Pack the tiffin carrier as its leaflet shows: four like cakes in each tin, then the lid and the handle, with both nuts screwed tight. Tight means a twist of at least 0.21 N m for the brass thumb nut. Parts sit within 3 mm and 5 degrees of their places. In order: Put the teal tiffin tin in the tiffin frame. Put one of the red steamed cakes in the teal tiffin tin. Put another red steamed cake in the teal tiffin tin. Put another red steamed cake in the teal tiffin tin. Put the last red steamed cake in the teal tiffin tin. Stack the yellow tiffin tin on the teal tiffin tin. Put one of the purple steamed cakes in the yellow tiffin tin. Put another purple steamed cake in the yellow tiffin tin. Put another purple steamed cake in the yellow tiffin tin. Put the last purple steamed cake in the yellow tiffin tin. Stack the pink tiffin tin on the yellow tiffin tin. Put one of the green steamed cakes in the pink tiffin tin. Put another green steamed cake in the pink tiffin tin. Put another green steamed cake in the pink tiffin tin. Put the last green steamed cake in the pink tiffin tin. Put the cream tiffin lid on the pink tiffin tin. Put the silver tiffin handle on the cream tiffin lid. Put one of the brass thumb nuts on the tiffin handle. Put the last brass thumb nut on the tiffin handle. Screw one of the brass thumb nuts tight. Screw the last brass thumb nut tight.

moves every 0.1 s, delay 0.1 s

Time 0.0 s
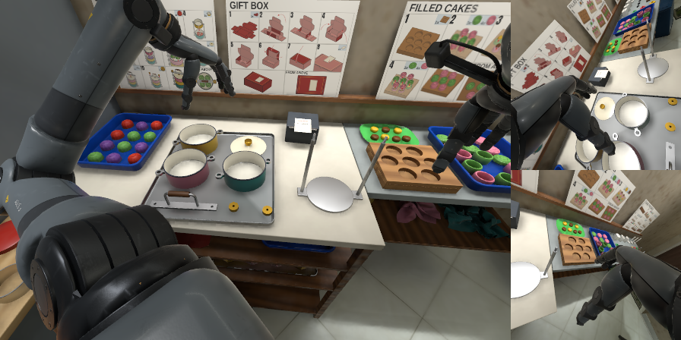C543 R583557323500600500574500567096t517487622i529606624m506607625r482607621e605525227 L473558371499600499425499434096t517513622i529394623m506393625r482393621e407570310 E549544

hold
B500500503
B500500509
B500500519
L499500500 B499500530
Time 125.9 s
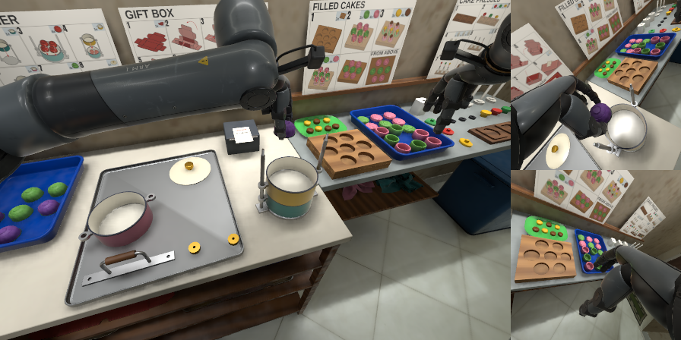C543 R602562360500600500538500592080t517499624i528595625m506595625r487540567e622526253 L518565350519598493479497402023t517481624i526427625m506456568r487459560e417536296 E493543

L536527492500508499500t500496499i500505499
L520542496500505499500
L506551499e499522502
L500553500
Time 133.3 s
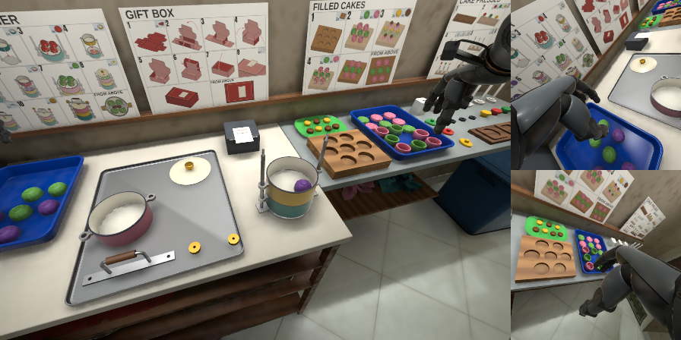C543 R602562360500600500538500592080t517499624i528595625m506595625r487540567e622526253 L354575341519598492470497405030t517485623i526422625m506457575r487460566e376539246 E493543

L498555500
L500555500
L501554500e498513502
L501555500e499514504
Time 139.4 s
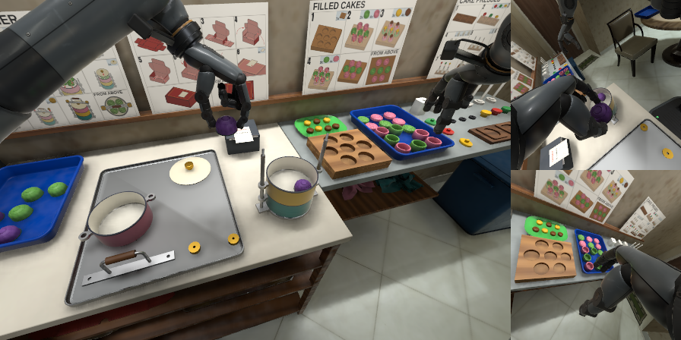C543 R602562360500600500539500592080t517499624i528595625m506595625r487540567e622526253 L489557343499598479400497492023t517481623i526427625m506456568r487459560e407540292 E493543

L555500500500511500500e547494519
L554505500500513499500e550497517
L551512500500513499500
L536528500501511500500
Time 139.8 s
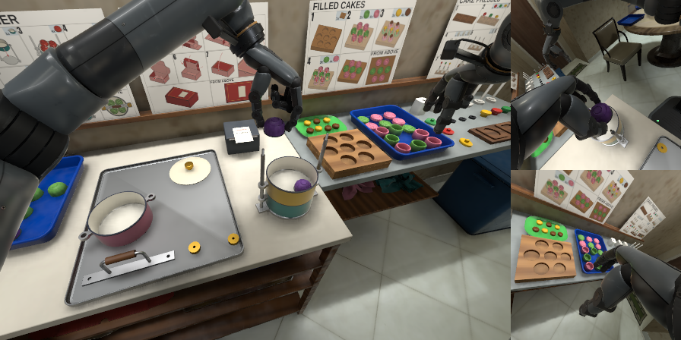C543 R602562360500600501538500592080t517499624i528595625m506595625r487540567e622526253 L513559344495598479401497511023t517481623i526427625m506456568r487459560e427538300 E493543

L520544500501509500500
L507553500500508499500
L501555501500507499500e502525502
L499553501501506500500t500496500e499522500
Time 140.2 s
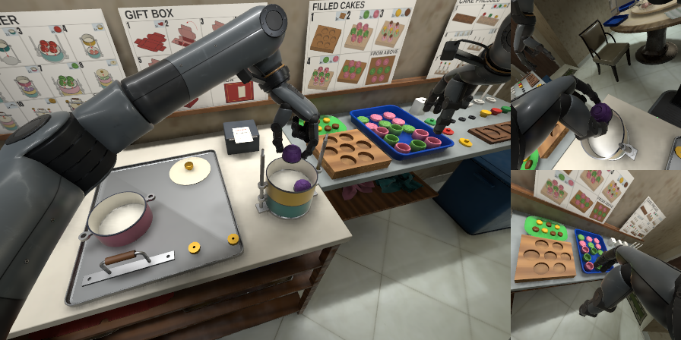C543 R602562360500600500538500592080t517499624i528595625m506595625r487540567e622526253 L521578344493598480403498524023t517481623i526427625m506456568r487459560e438546303 E493543

L500547500501505500500e501520500
L500530499
L500512500
hold
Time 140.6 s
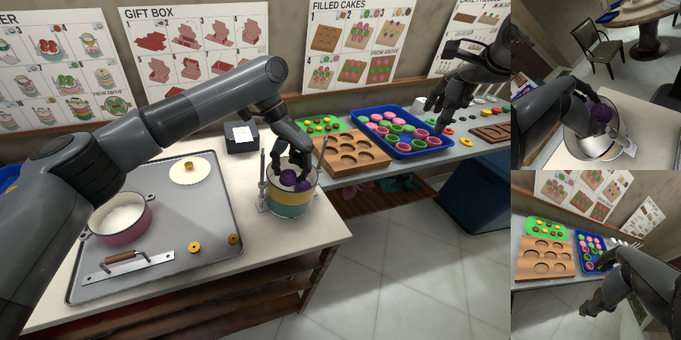C543 R602562360500600500539500592080t517499624i528595625m506595625r487540567e622526253 L521594344491598481405497530023t517481624i526427625m506456568r487459560e438554303 E493543

hold
hold
L500500500
L500502500
L499511499
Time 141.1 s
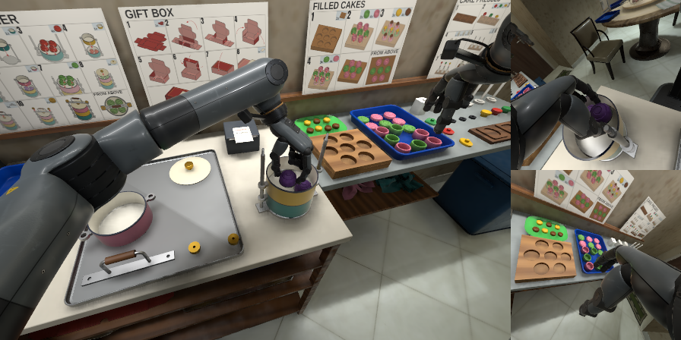C543 R602562360500600500538500592080t517499624i528595625m506595625r487540567e622526253 L521595344491598481405497530023t517481624i526427625m506456568r487459560e438554303 E493543

L500520498501501500500
L500524498
L500522499500500500500
L500515500
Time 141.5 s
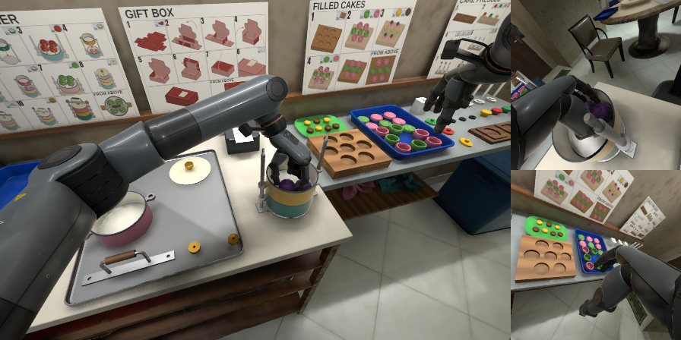C543 R602562360500600500538500592080t517499624i528595625m506595625r487540567e622526253 L521604343491598482405497531023t517481624i526427625m506456568r487459560e438558303 E493543

L500510500
L500505500
hold
hold
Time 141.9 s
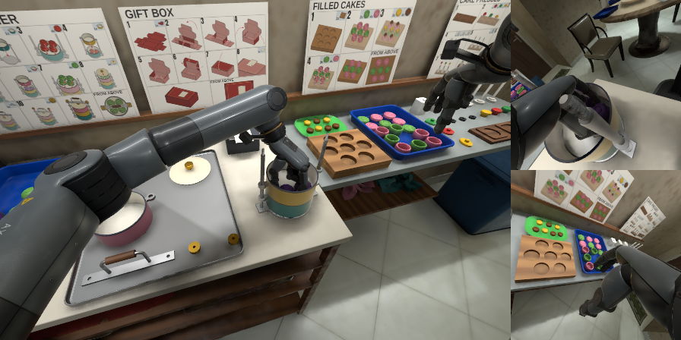C543 R602562360500600500538500592080t517499624i528595625m506595625r487540567e622526253 L521607344491598482405497530023t517481624i526427625m506456568r487459560e438560303 E493543

Lt500497500
Lt500499500i500501500
Lt500501500i500499500
Lt500501500i500498500
Lt500502500i500498500
Lt500503500i500498500
Lt500503500i500497500
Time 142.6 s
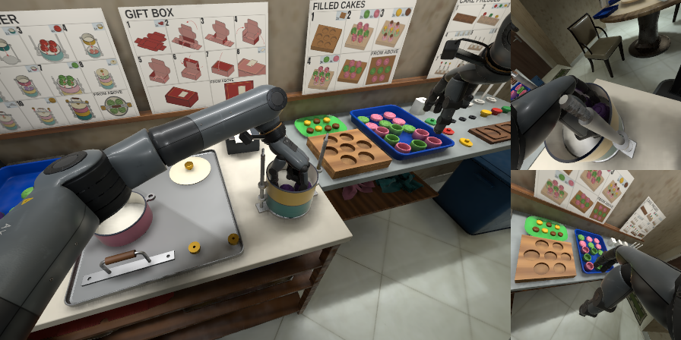C543 R602562360500600500538500592080t517499624i528595625m506595625r487540567e622526253 L521607344491598482405497530027t516483624i526424625m506456568r487459560e438560303 E493543

hold
Lt500502500m500500503r500501503
Lm500500505r500501505
Lm500500505r500501505
hold
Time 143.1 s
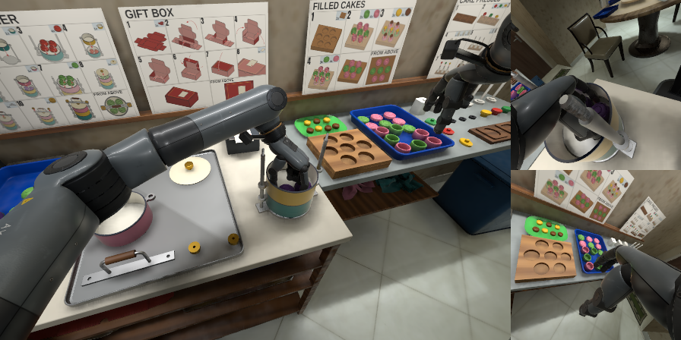C543 R602562360500600500538500592080t517499624i528595625m506595625r487540567e622526253 L521607344491598482405497530031t516486624i526422625m506457572r487460564e438560303 E493543

Lm500500502r500500502
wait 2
L500479500
L500457500e499477502
L499446499
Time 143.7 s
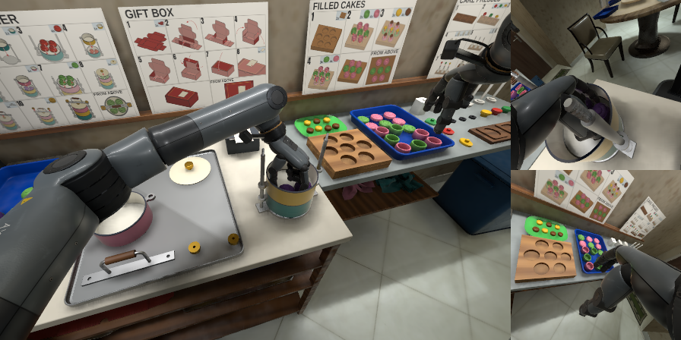C543 R602562360500600500538500592080t517499624i528595625m506595625r487540567e622526253 L521604344491598482405497530031t516486624i526422625m506457575r487460567e438559303 E493543

L499445499
L500446499
L499446500
L494448500e503472498
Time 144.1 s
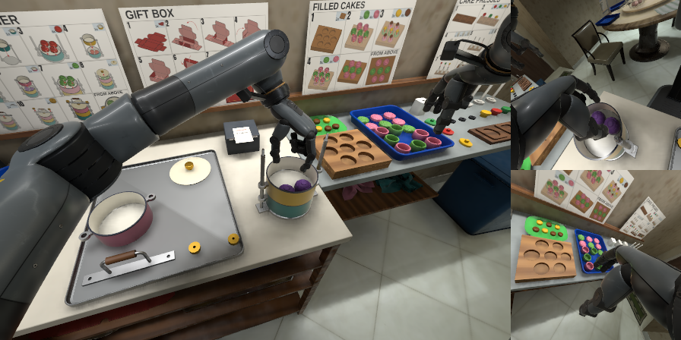C543 R602562360500600500538500592080t517499624i528595625m506595625r487540567e622526254 L521581344491598482405497530031t516486624i526422625m506457575r487460567e439548304 E493543

L487452500500498500500
L477466501501492500500
L468485501502485501500
L459497502503482501500
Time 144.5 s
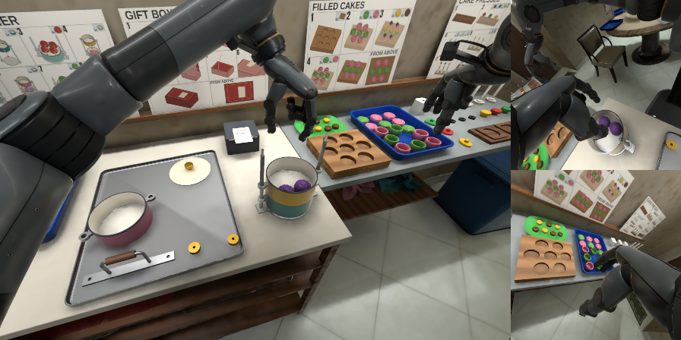C543 R602563360500600500538500592080t517499624i528595625m506595625r487540567e622526254 L515561344492598483403497525031t516486624i526422625m506457575r487460567e436539302 E493543

L454503502503481501500e446504483
L453505502503481500500e448501479
L453505502503482500500
L453504502503482501500
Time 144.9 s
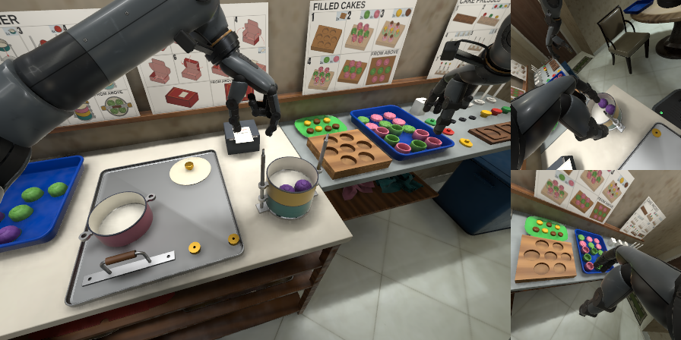C543 R602562360500600500538500592080t517499624i528595625m506595625r487540567e622526253 L497561345496599486400495497031t516486624i526422625m506457575r487460567e414540295 E493543

L453504502503482501500
L453504502503482501500
L454505502503482501500
L454504502503482501500e471495467
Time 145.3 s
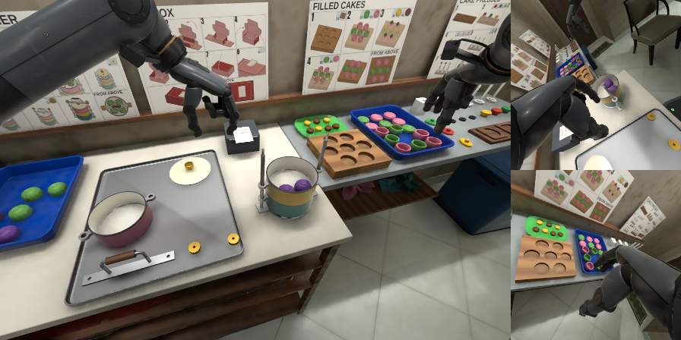C543 R602562360500600500538500592080t517499624i528595625m506595625r487540567e622526253 L476563345498599490405495469031t516486624i526422625m506457575r487460567e396541283 E493543

L454504502503481501500
L454505502503481501500
L454505502503482501500
L454505502503482501500
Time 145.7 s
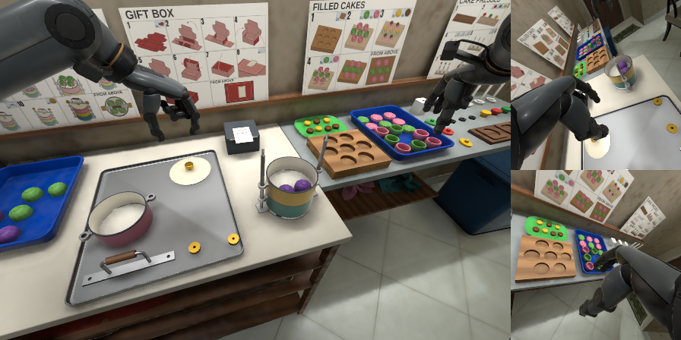C543 R602562360500600500538500592080t517499624i528595625m506595625r487540567e622526254 L456566346499600494418496443031t516486624i526422625m506457575r487460567e384539268 E493543

L454505502503482501500
L454506501503482501500
L454507500503482501500
L455508499503482501500
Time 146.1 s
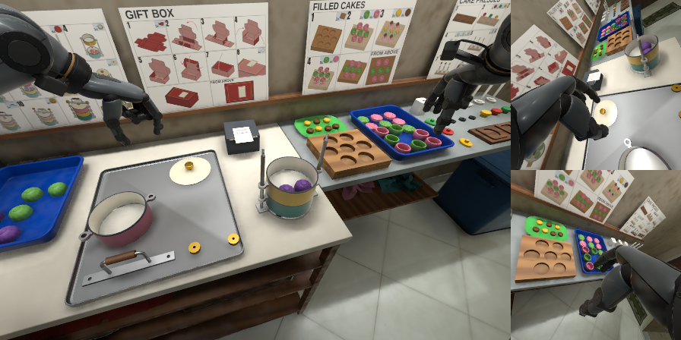C543 R602562360500600500538500592080t517499624i528595625m506595625r487540567e622526253 L435568347499600498437498423031t516486624i526422625m506457575r487460567e378538253 E493543

L455510498503482502500
L455512497502482503500
L454514496501481503500
L454516495500481503500
